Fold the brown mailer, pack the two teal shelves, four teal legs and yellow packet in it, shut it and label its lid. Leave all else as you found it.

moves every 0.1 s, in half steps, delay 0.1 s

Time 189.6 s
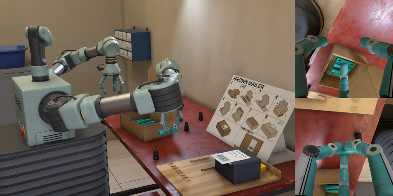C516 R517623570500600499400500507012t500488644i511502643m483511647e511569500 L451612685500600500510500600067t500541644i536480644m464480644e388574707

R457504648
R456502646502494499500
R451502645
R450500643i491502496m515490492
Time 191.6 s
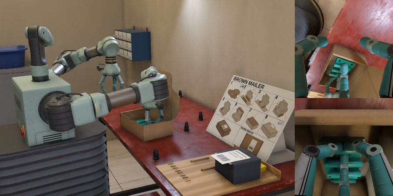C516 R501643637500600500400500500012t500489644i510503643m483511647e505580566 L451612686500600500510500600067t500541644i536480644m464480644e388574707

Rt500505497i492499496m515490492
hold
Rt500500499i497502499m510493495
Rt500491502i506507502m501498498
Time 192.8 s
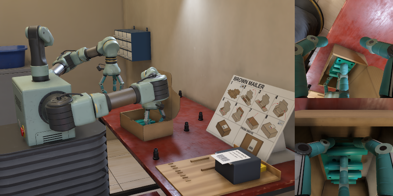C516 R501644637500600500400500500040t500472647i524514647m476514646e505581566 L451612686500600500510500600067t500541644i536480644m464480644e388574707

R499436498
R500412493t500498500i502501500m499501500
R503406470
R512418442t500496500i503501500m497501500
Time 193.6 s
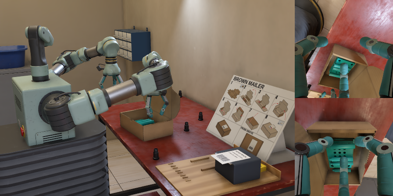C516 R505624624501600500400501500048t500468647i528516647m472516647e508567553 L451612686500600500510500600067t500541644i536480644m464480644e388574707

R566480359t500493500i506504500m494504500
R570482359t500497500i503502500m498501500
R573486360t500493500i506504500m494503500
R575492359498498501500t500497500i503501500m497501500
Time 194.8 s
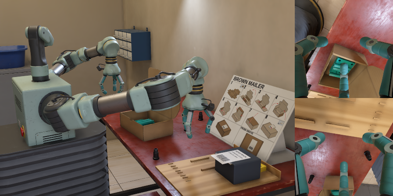C516 R544621550500600500400500497080t500452647i541524647m459524647e506567488 L451612685500600500510500600067t500541644i536480644m464480644e387574707

R580502360500496500500t500496500i504502500m496502500
R580502360t500496500
R578502361497496499500t500496500i504502500m496502500
R577502359497496499500t500496500i504502500m496502500
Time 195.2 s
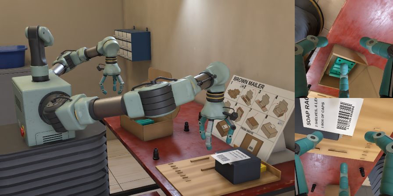C516 R558622526499600501400499495089t500447647i545526647m455526647e503569481 L451612685500600500510500600067t500541644i536480644m464480644e388574707

R576502365
R571500372499496498500t500497500i503502500m497502500
R555500400
R537498429
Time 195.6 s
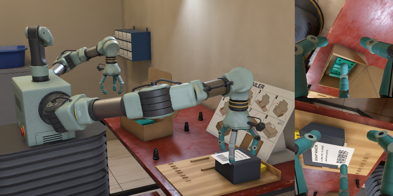C516 R572622503499600501400499493097t500443647i549528647m451528647e505570483 L451612685500600500510500600067t500541644i536480644m464480644e388574707

R518498464
hold
hold
hold
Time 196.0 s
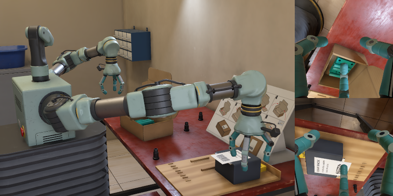C516 R575623496500600500400500492099t500443647i550529647m450529647e506570485 L451612685500600500510500600067t500541644i536480644m464480644e388574707

B501500501
B507499511
R498498501 B517497528
B528496546
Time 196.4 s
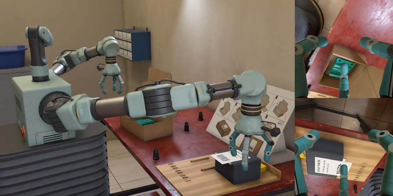C516 R576622497500600500400500491099t500443647i550529647m450529647e507570486 L450612686500600500509500600067t500541644i536480644m464480644e387574707

B534496555
R502500503 B533496554
B526496543
B514497525
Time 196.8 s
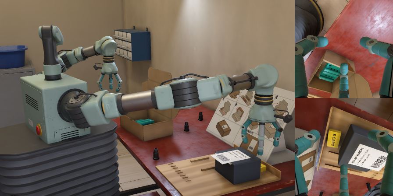C516 R599624533499600500403499476099t500443647i550529647m450529647e533570513 L445613700499600500493500600067t500541644i536480644m464480644e377574710

hold
hold
hold
hold
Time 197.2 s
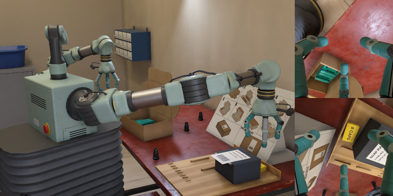C516 R600622538500600500404500473099t500443647i550529647m450529647e534570514 L442611701500600500491500600067t500541644i536480644m464480644e375574710

hold
hold
hold
hold
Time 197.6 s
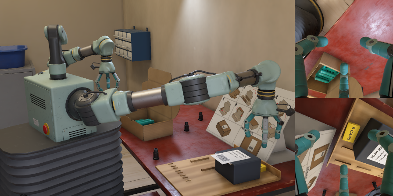C516 R601623539500600500404500473099t500443647i550529647m450529647e534570515 L443612701500600500491500600067t500541644i536480644m464480644e376574710

hold
hold
hold
R497506499t500502500i499500500m501499500
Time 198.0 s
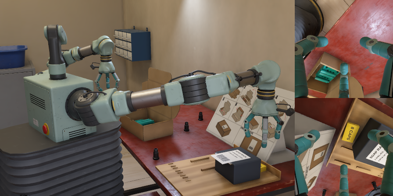C516 R601623539500600500404500473099t500443647i550529647m450529647e534570515 L443612701500600500491500600067t500541644i536480644m464480644e376574710

R496516498t500506500i495497500m506496500
R498532497t500504500i498499500m503498500
R499546498t500501500
R499558498t500506499i492495499m508496499
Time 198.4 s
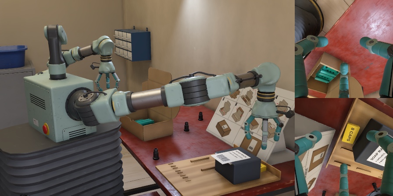C516 R601626538500600500404500473091t500447647i547527647m454526647e535572514 L443612701500600500491500600067t500541644i536480644m464480644e376574710

R497562499t500498500i498499500m502499500
R497562499t500505499i491495499m508495499
R497558499t500497500i503502500m496502500
R497550499t500499500
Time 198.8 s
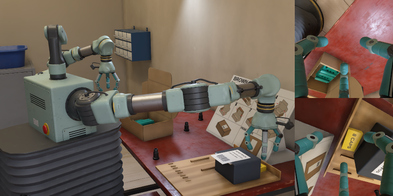C516 R601636538500600500404500473084t500448647i543525647m458524646e535577512 L443612701500600500491500600067t500541644i536480644m464480644e376574710

R497542499
R497534499
R497528499
R497522499
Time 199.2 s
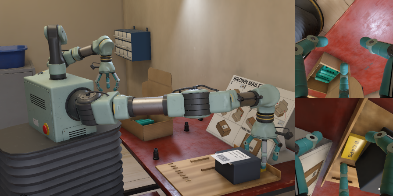C516 R601644538500600500404500473089t500447647i545526647m454526646e535581512 L443612701500600500491500600067t500541644i536480644m464480644e376574710

R497514499
hold
hold
hold
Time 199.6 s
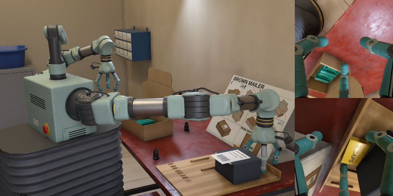C516 R601648538500600500404500473089t500447647i546526647m454526646e536583512 L443612701500600500491500600067t500541644i536480644m464480644e376574710

Rt500504500i496498500m504498500
Rt500512500i490494500m511494500
Rt500512500i490494500
Rt500511500i490494500m510494500
Rt500503499i495497499m505497499
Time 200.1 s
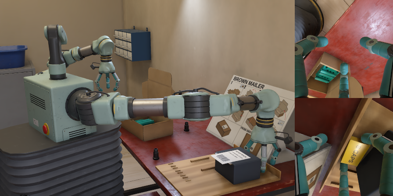C516 R601648538500600500404500473068t500459647i538521647m463521646e535583512 L443612701500600500491500600067t500541644i536480644m464480644e376574710

Rt500505498i490495498m510495498
Rt500509497i484492496m516492496
Rt500509498i483492496m517492496
Rm516494496
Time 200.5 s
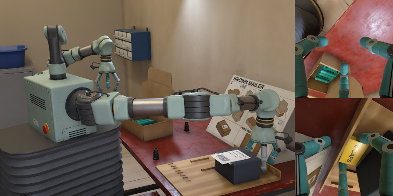C516 R601648538500600500404500473058t500468644i536518646m464515646e536583512 L443612701500600500491500600067t500541644i536480644m464480644e376574710

Rt500501500i485494496m515497497
Rt500493503i496501501m503503501
R497490499i495501500
R497482499t500494502m504504501
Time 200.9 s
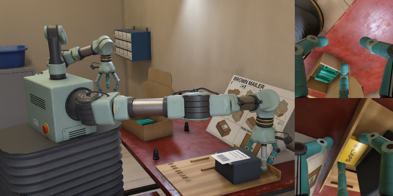C516 R601648538500600500404500474060t500466646i537519647m463515646e535583511 L443612701500600500491500600067t500541644i536480644m464480644e376574710

R496466500i493500499m506503500
R496452500m507503500
R496436500i492499499m508503499
R498424501i491499499m509502499
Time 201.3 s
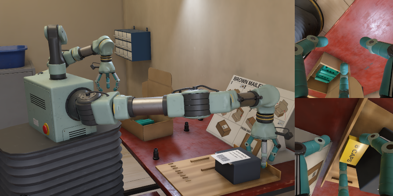C516 R601643538500600500404500473065t500462647i536520647m463520648e535581511 L443612701500600500491500600067t500541644i536480644m464480644e376574710

R498414501i490499499m510501498
R498410501m510499498
R496422500i489498499m511498498
R496442500i488498498m511498498
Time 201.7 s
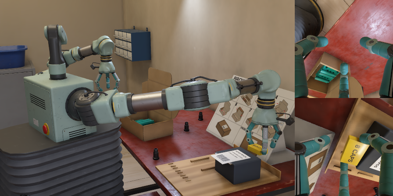C516 R601629538500600500404500473065t500462647i537520647m464521647e535574513 L443612701500600500491500600067t500541644i536480644m464480644e376574710

R495468499i487497498m512498498
R497484499i487497497m513497497
R497494499i486497497
Ri485497497m514496497
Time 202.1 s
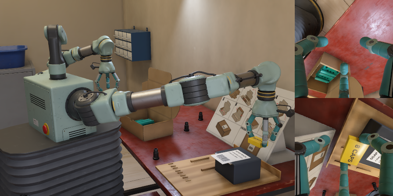C516 R601623538500600500404500473064t500462647i536520647m464521647e534571514 L443612701500600500491500600067t500541644i536480644m464480644e376574710

Ri485497497m515496497
Ri484497496m515496496
Rm516496496
Ri483497496m517497496 B497500495
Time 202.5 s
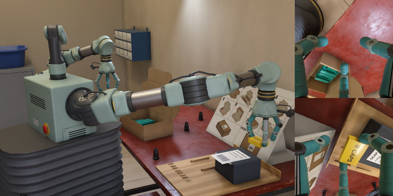C516 R601623538500600500404500473063t500462647i536519647m464519647e534571515 L443612701500600500491500600067t500541644i536480644m464480644e376574710

Ri483497496 B489502481
Rm518498496 B477504462
Ri482496495 B469506448
Rm519498496 B466506444
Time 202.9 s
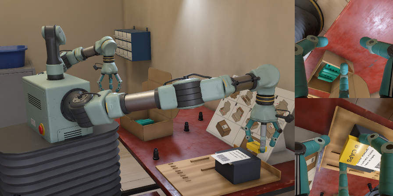C516 R594624523499600500402499480063t500462647i535519647m464518647e528570506 L447612696500600500498500600067t500541644i536480644m464480644e379574710

Ri481496495m520498496 B470506451
B480504467
Ri480497495m521498495
Rm522498495
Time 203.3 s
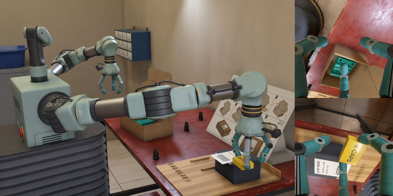C516 R575623494500600501400500492063t500462647i535519647m464519647e507571485 L450611684500600501509499600067t500541644i536480644m464480644e387574706

Ri479496495
Rm523498495
Ri478496495
Ri478496494m524498494
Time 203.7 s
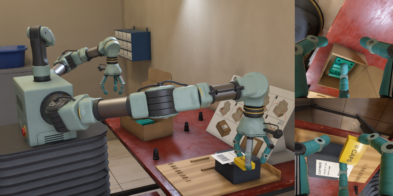C516 R577623496500600500400500492063t500462647i535519647m464519647e507571484 L451612685500600500509500600067t500541644i536480644m464480644e388574707

Ri477496494
Rm525498494
Ri476496494
Rm526497494
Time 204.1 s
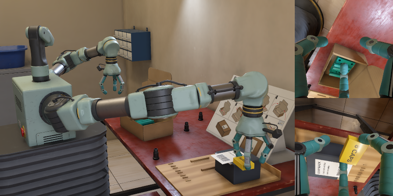C516 R577624496500600500400500492063t500462647i535519647m465519647e507571485 L451612685500600500509500600067t500541644i536480644m464480644e388574707

Ri475496493m526497493
Rm527497493
Ri474496493
hold
R489490516i473496493m528497492
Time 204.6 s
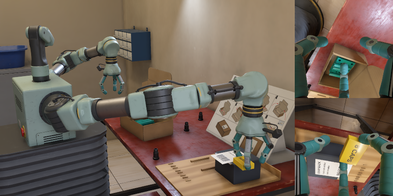C516 R577623496500600500400500492063t500462647i535519647m465519647e507571485 L451612685500600500509500600067t500541644i536480644m464480644e388574707

R472480540i473496492
R451476575i472496492m529497492
R432484605502498499500
R419494627i471496492m529496491
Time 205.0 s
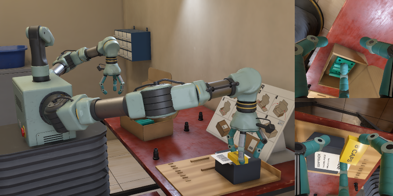C516 R570621506500600500400500492063t500462647i535519647m465520647e504569481 L451612685500600500509500600067t500541644i536480644m464480644e388574707

R414500634503496501500m530496491
R412500635503496501500i470495491
R412502635505496501500m531496491
R412502635i469495491m531496490
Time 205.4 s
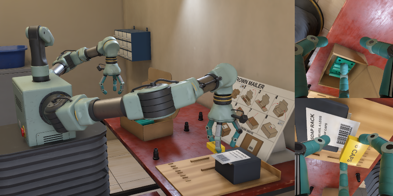C516 R558621526501600501401501490063t500462647i535519647m465519647e504569479 L451612685500600500509500600067t500541644i536480644m464480644e388574707

R412502635505498501500
R413502637i469495490m532496490
R413500637503498501500i468495490
R412502635503496501500
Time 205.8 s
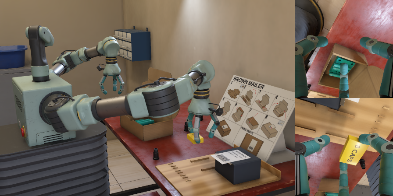C516 R544622549501600503401501489062t500462647i535519647m465519647e507569485 L451612685500600500509500600067t500541644i536480644m464480644e388574707

R412500635i467495490m533495489
R414502634505496501500i467495489
R414502634
R414502634i466494489m534495489
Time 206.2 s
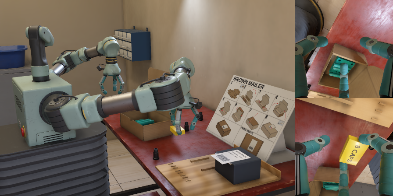C516 R527623576500600504401501486062t500462647i535519647m465519647e513569504 L451612685500600500509500600067t500541644i536480644m464480644e388574707

R417502635503498501500m534495488
R421500637i465494488
R427500640m535495488
R433500642503500501500
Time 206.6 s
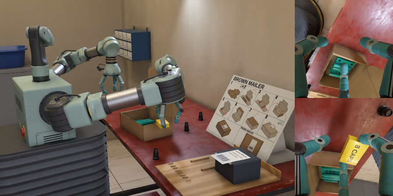C516 R515623596500600505401501486062t500462647i535519647m465519647e514569520 L451612685500600500509500600067t500541644i536480644m464480644e388574707

R436500644i464494488m535495487
R436500644504502500500m536495487
R437500646i463494487m536494487
R440502642
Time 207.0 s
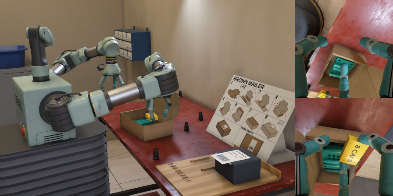C516 R503624625500600506401500486062t500462647i535519647m465519647e510569551 L451612685500600500509500600067t500541644i536480644m464480644e388574707

R446504636i463493487
R455514621i462493486m537494486
R467524605
R479540575
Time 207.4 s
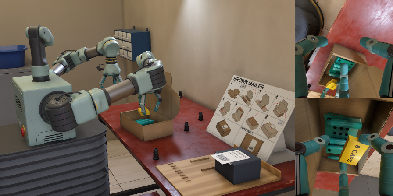C516 R495625645499600506401500486062t500462647i535519647m465519647e502570568 L451612685500600500509500600067t500541644i536480644m464480644e388574707

R489554541i461493486m538494486
R496556514
R499546498502502499500i461493485m538494485
R500530496m539494485
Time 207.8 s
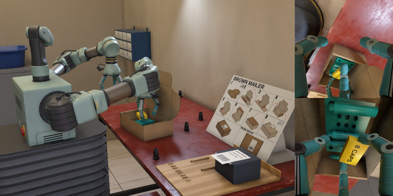C516 R493635653500600507401501487062t500462647i535519647m465519647e497577578 L451612685500600500509500600067t500541644i536480644m464480644e388574707

R500518496i460493485
R499510498
Ri460492484m540494484
Ri459492484
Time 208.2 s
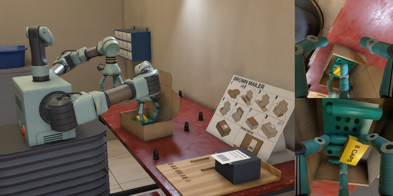C516 R493638653500600507401501487062t500462647i535519647m465519647e497579578 L451612685500600500509500600067t500541644i536480644m464480644e388574707

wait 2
Rm541493484
Ri459493483m541493483
R499498494
Rm542493483
hold
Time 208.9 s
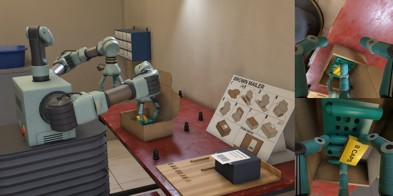C516 R493638652500600507401501487062t500462647i535519647m465519647e497579578 L451612685500600500509500600067t500541644i536480644m464480644e388574707

R500498496i458493483
hold
hold
hold
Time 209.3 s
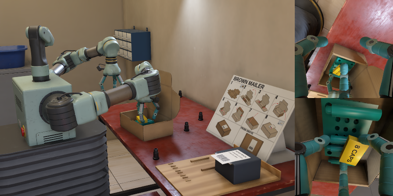C516 R493638652500600507401501487062t500462647i535519647m465519647e497579577 L451612685500600500509500600067t500541644i536480644m464480644e388574707

Rt500495500i462496485m538497485
Rt500490500i466498487m535499487
Ri467499488m533500488
Ri468499488m532501488
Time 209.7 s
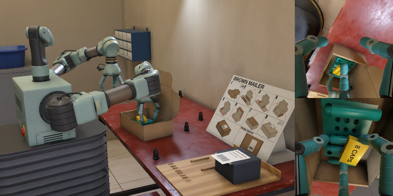C516 R494638652500600507401501487065t500458647i535520647m465520647e497579577 L451612685500600500509500600067t500541644i536480644m464480644e388574707

Ri469498489
Ri470497489m530499489
Ri471497490m529498490
Ri472496491m528498491
